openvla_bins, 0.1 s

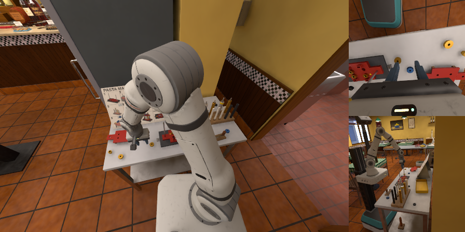R -189 159 692, 1 60 80, -99 14 -9, 42. Base. Camera 721, 0 -66 -75

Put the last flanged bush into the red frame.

109 127 128 127 126 126 96 128 128 128
